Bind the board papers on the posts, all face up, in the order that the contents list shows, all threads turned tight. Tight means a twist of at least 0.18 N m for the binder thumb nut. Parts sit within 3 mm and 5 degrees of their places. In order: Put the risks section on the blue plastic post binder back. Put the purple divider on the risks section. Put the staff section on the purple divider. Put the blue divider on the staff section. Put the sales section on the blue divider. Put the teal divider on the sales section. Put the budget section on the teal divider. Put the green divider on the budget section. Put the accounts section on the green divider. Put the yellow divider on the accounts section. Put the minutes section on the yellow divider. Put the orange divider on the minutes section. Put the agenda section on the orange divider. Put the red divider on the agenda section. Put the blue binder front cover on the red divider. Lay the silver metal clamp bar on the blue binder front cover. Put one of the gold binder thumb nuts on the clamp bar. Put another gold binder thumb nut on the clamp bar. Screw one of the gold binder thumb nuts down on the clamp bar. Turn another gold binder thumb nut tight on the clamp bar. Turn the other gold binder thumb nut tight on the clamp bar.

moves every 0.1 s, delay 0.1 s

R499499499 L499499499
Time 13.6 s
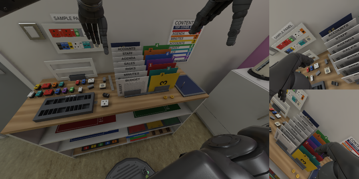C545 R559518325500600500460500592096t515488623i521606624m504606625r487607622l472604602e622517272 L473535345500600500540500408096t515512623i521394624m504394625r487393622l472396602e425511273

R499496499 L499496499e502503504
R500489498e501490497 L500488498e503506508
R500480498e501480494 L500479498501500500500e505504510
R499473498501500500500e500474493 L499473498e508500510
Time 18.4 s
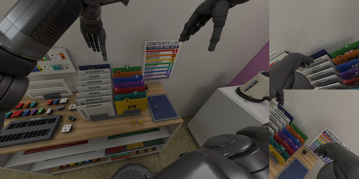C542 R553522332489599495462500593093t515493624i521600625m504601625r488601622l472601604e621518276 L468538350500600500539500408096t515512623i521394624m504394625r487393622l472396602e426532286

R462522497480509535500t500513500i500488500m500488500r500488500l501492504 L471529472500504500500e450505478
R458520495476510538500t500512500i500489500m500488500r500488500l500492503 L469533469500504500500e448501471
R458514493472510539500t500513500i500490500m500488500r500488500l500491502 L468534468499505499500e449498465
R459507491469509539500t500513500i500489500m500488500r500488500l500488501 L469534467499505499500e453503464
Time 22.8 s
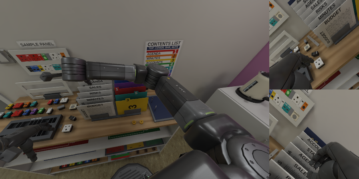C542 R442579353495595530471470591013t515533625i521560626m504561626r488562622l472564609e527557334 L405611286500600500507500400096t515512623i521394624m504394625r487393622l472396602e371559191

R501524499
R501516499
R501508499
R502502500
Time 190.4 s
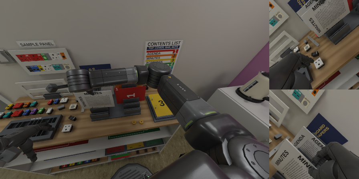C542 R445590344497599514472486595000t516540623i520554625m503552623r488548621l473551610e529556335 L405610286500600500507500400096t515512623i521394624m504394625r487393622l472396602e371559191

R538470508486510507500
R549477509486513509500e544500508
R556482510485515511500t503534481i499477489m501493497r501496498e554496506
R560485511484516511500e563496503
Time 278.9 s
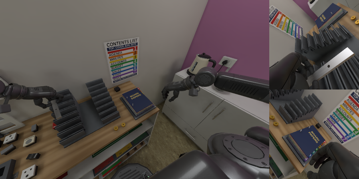C542 R554602341500600500419500559013t515533624i521561625m504561626r487561621l473563609e631546275 L398599330488599513427500432007t518469606i518438608m506455563r490458556l478458551e371563233

L553506518500502500500
L552506517
L552507517e514501530
L552506517500501500500e516500531
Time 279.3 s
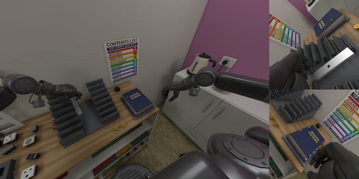C542 R554602341500600500419500559013t515533624i521561625m504561626r487561621l473563609e631546275 L419602337488599512426500433007t518469606i518438608m506455563r490458556l478458551e375564245

L552506517501502500500e519500533
L552507517
L552506517500502499500
L551506517
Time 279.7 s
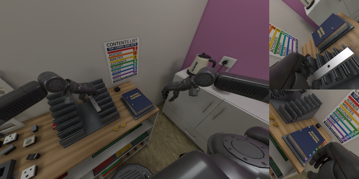C542 R554603341500600500419500559013t515533624i521561625m504561626r487561621l473563609e630546275 L441605344488598513425500434007t518469606i518438608m506455563r490458556l478458551e383564258

L551507517500501500500
L551508517501501500500e532501532
L549509516501502500500e532500529
L547510515
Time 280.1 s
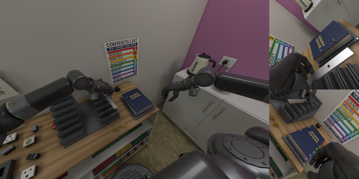C542 R554603341500600500419500559013t515533624i521561625m504561626r487561621l473563609e630546275 L462609351489599513423499436007t518469606i518438608m506455563r490458556l478458551e395565271

L543511513
L538512512
L531512510501501499500
L526512508
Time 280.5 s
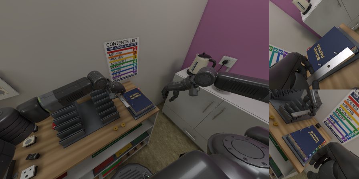C542 R554602341500600500419500559013t515533624i521561625m504561626r487561621l473563609e630546275 L479613357489599513423500437007t518469606i518438608m506455563r490458556l478458551e407567281

L523511507500501500500
L522512507
L520511506t500492497i502510494
L517509505
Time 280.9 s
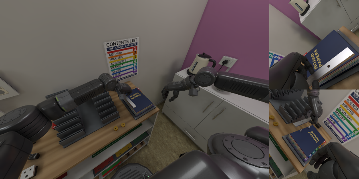C542 R554602341500600500419500559013t515533624i521561625m504561626r487561621l473563609e630546275 L489619360489599513422499438007t518469606i518438608m506455563r490458556l478458551e417570285

L513505504501501500500
L508503502
hold
hold
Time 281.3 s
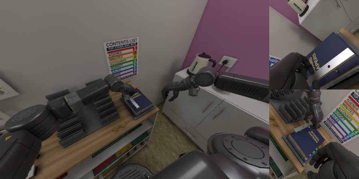C542 R554602341500600500419500559013t515533624i521561625m504561626r487561621l473563609e630546275 L493621361489598514421500438007t518469607i518438608m506455563r490458556l478458551e422571287

hold
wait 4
L499499499
L499501499500500499500
L499504499500501499500
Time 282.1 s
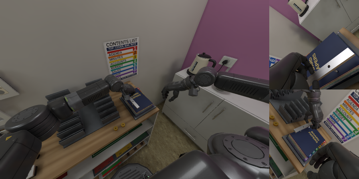C542 R554602341500600500419500559013t515533624i521561625m504561626r487561621l473563609e630546275 L493621361489598514421500438007t518469607i518438608m506455563r490458556l478458551e423572287

L499505500500501499500
L499504500500501499500
L499503500500501498500
L499504500
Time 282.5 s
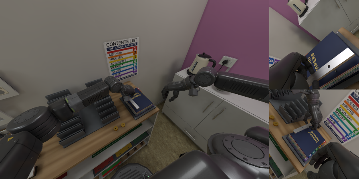C542 R554602341500600500419500559013t515533624i521561625m504561626r487561621l473563609e630546275 L494624362491599514420501440007t518469607i518438608m506455563r490458556l478458551e423573286

L499504500499501499500
L499504499
L499503499
L499503499
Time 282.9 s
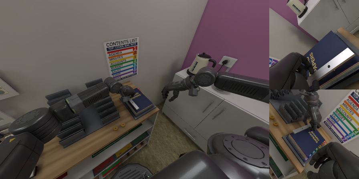C542 R554602341500600500419500559013t515533624i521561625m504561626r487561621l473563609e630546275 L493626362492599513420501440007t518469607i518438608m506455563r490458556l478458551e423575286

L499503499
L500503499e502499501
L500502499e502498501
L499499499e502501500
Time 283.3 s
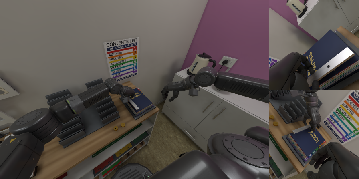C542 R554602341500600500419500559013t515533624i521561625m504561626r487561621l473563609e630546275 L493627362492599513420502440007t518469607i518438608m506455563r490458556l478458551e423575286

hold
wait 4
L500498499
L500497499500501500500
L500496500
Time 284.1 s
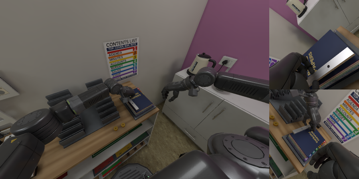C542 R554603341500600500419500559013t515533624i521561625m504561626r487561621l473563609e630546275 L493627362492599513420501440007t518469607i518438608m506455563r490458556l478458551e423576286

L500495500499502500500
L500495500
L500498500
L499501500
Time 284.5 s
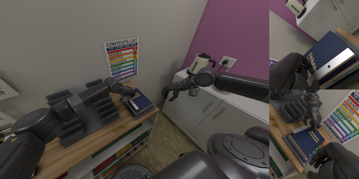C542 R554603341500600500419500559013t515533624i521561625m504561626r487561621l473563609e630546275 L493626362492599512418501442007t518469607i518438608m506455563r490458556l478458551e424575286

L499503499
L499503499
L499503499
L499503499
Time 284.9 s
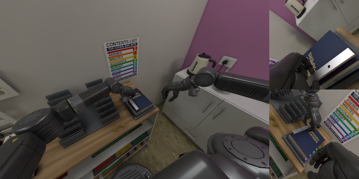C542 R554603341500600500419500559013t515533624i521561625m504561626r487561621l473563609e630546275 L493627362492599512418501442007t518469607i518438608m506455563r490458556l478458551e424576286

L499503499
L499503499
hold
hold
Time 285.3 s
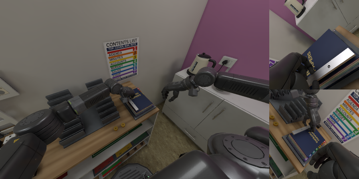C542 R554603341500600500419500559013t515533624i521561625m504561626r487561621l473563609e630546275 L493629362492599512418500442007t518469607i518438608m506455563r490458556l478458551e424577286

hold
L500499499
L500500499
L500502499
L499503499
L499503499
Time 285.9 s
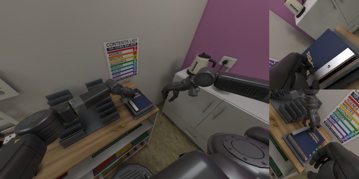C542 R554603341500600500419500559013t515533624i521561625m504561626r487561621l473563609e630546275 L494630362492599512418501442007t518469607i518438608m506455563r490458556l478458551e425577286

L499503499
L499503499
L500503499
L500502499
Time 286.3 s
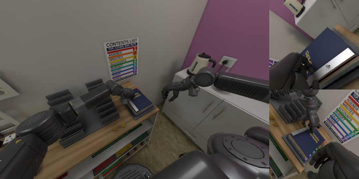C542 R554603341500600500419500559013t515533624i521561625m504561626r487561621l473563609e630546275 L493631362492599512418501442007t518469607i518438608m506455563r490458556l478458551e425578286

L499502499
hold
hold
hold
Lt500494498i502508496
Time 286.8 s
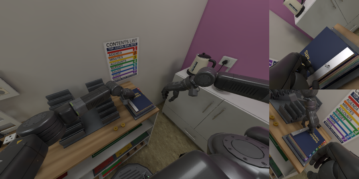C542 R554603341500600500419500559013t515533624i521561625m504561626r487561621l473563609e630546275 L493632362492599512418501442007t518469607i519438608m506455563r490458556l478458551e425579286

Lt500498499i501503498
Lt500501500i500499500
Lt500502500
Lt500503500i499498500
Lt500503500i499497500
Lt499505500i499493500m500500502r500501501l500501501
Li499492500m500501506r500503503l501502503
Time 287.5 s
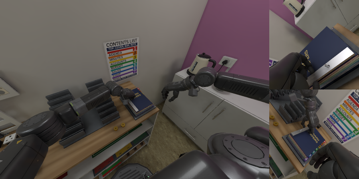C542 R554603341500600500419500559013t515533624i521561625m504561626r487561621l473563609e630546275 L493633362492599512418501442011t518472607i518436607m506455563r490458556l478458551e425579286

Li499493500r500502506l501502505
Lm500500506l500500504
Lm500500506r500500503l500500503
Lr500500502
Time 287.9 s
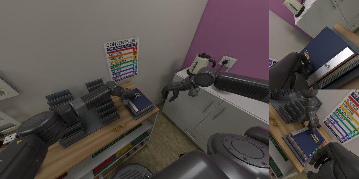C542 R554603341500600500419500559013t515533624i521561625m504561626r487561621l473563609e630546275 L493633362492599512418501442019t517476607i517428607m506456569r490460561l479460556e425579286

Li500500501r500500502l500500502
L500496499i500501501m500500501r500500502l500500502
L500492499r500500502
L499485500i500502500r500500502
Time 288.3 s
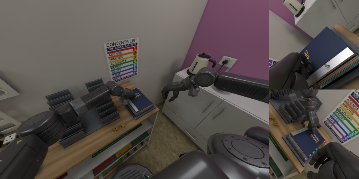C542 R554603341500600500419500559013t515533624i521561625m504561626r487561621l473563609e630546275 L494632362492599512418501442019t517476607i517428608m506457574r490460564l478460558e425579286

L498479499l501500501
L495475496500499500500
L490473491500496500500
L481473482499492499500e472484493
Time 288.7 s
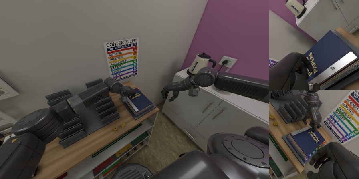C542 R554603341500600500419500559013t515533624i521561625m504561626r487561621l473563609e630546275 L493625362492599512419500442018t517476607i517430608m506457574r490460566l479460559e423575286

L471475473499488498500
L461480464499483497500
L454483458498480497500
L452487456498479497500
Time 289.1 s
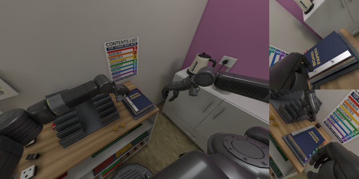C542 R554602341500600500419500559013t515533624i521561625m504561626r487561621l473563609e630546275 L482615352493599510429502430018t517476607i517430608m506457574r490460566l479460559e408570280

L451489455498479497500
L451491455498479498500e459495460
L451492455498479498500e461493457
L451492455498479497500
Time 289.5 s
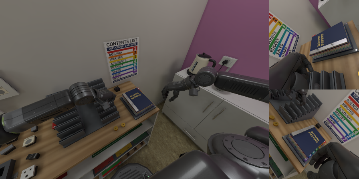C542 R554602341500600500419500559013t515533624i521561625m504561626r487561621l473563609e630546275 L463611335494600506452503412018t517476607i517430608m506457574r490460566l479460559e389569265

L451492456497479497500
L450491455497478497500
L451492456497479498500
L455493460498481498500
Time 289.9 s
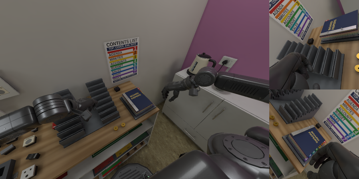C542 R554602341500600500419500559013t515533624i521561625m504561626r487561621l473563609e630546275 L444607317497600503480502402018t517476607i517430608m506457574r490460566l479460559e376567246

L462494465498484498500
L472495475498488499500
L481497484499492499500e496492478
L490499493499496500500
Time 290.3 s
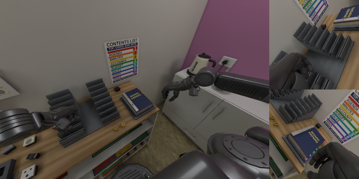C542 R554602341500600500419500559013t515533624i521561625m504561626r487561621l473563609e631546275 L429605303500600501503501400018t517476607i517430608m506457574r490460566l479460559e369565227

hold
hold
hold
hold
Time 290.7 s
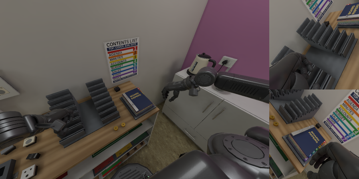C542 R554602341500600500419500559013t515533624i521561625m504561626r487561621l473563609e631546275 L427605301500600500507500400018t517476607i517430608m506457574r490460566l479460559e369564224

hold
L499500501
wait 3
Rt500499500i500502501m500501500
Rt500490502i501513503m500507501r501496497l500499500
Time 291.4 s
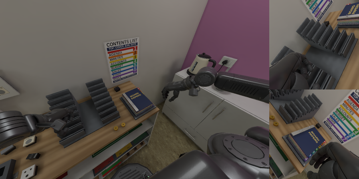C542 R554602341500600500419500559013t515533624i521561625m504561626r487561621l473563609e631546275 L427605302500600500507500400018t517476607i517430608m506457574r490460566l479460559e369564225

Rt500474502i502529502m501522502r502483484l503489494
Rt500463499i502534499m502531502r503479466l507477479
Rt500466497i502530496m502531500r502485456l507477460
Ri501517496m502525497r501497465l502490461
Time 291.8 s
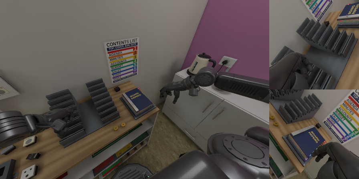C542 R554602341500600500419500559074t515502626i523594627m505587628r490540594l478544594e631546275 L427605302500600500507500400018t517476607i517430608m506457574r490460566l479460559e369564225

Rm501514497
Rl500501493
Rr500500498l500500498
Rr500500498l500500498
Rl500500498
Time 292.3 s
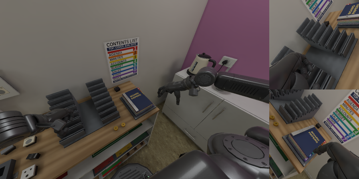C542 R554602341500600500419500559096t515488623i524601626m506606625r490540567l479539561e631546275 L427605302500600500507500400018t517476607i517430608m506457574r490460566l479460559e369564225

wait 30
R494501498
R487504496500499500500t500508502i500500499m500497500
R476508493500497500500t500514502i500494500m500491500
R465511490500496500500t500516501i500492499m500488500
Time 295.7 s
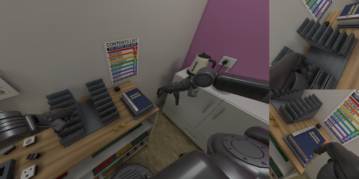C542 R552603340500600500419500559096t515489623i524601626m506606625r490540566l479539560e630546277 L427605302500600500507500400018t517476607i517430608m506457574r490460566l479460559e369564225

R455515487500495500500t500511500i500493499m500488500
R448517485500494500500t500509499i500492499m500488500
R445519484500493500500t500511500i500488500m500488500
R444518484500493500500t500513500i500488500m500488500
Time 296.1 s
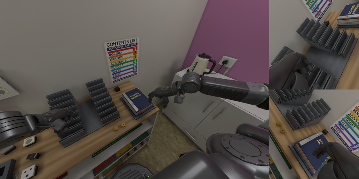C542 R536609336500600500415500553069t515507624i524591625m506590625r490540566l479539560e626553289 L427605302500600500507500400018t517476607i517430608m506457574r490460566l479460559e369564225

R445519484500494500500t500510500i500488500m500488500
R445518484500494500500t500504500i500498500m500498500l500500499
R446518483500494500500t501516497i499492499m500492498r500500498l500501498e456534541
R447518483501494500500t500501500i500497500m500497500r499500500l500501500
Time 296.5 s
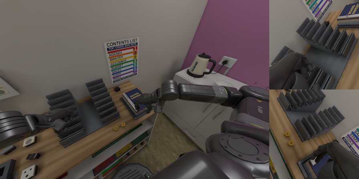C542 R514617329500600499411500545043t515519624i524577625m506577625r490540566l479539560e613568308 L427605301500600500507500400018t517476607i517430608m506457574r490460566l479460559e369564225

R451517485501494500500t501508498i500493499m500493499r500500499l501500499
R456515487500495500500t500494501i501500500m500500501r500500501l501500501
R465511489500496500500t500495501
R474508491500497501500l500500501
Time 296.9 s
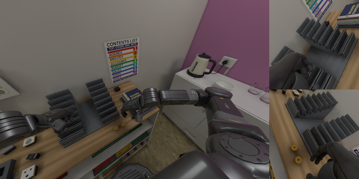C542 R494624324500600500407501538030t515526623i523571625m506572624r490540565l479539559e595580321 L427605301500600500507500400018t517476607i517430608m506457574r490460566l479460559e369564224

R484505494
R491503496500499500500
R496501498
hold
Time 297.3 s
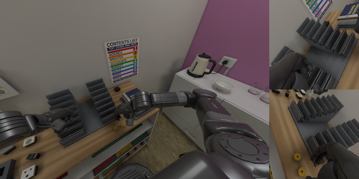C542 R486627321500600500406500535038t515520624i524573625m506573625r490540566l479539560e587585324 L427605301500600500507500400018t517476607i517430608m506457574r490460566l479460559e369564224

hold
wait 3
R502500499
hold
hold
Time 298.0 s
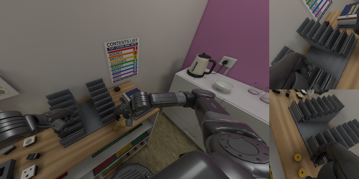C542 R486627321500600500406500535038t515520624i524573625m506573625r490540566l479539560e586585324 L427605301500600500507500400018t517476607i517430608m506457574r490460566l479460559e369564224

hold
R501503500
R500508500
R500515499
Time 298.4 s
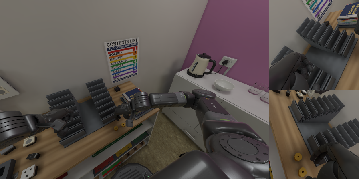C542 R486628321500600500406501535038t515520624i524573625m506573625r490540566l479539560e587585324 L427605301500600500507500400018t517476607i517430608m506457574r490460566l479460559e369564224

R500520498
R500522499
R500521499
R501518499
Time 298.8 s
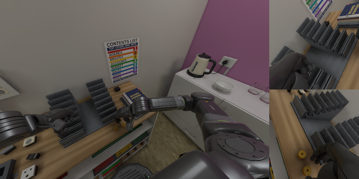C542 R486636321500600499406501535038t515520624i524573625m506573625r490540566l479539560e587589322 L427605301500600500507500400018t517476607i517430608m506457574r490460566l479460559e369564224

R501514499
R500510500e501501499
R500506500
hold
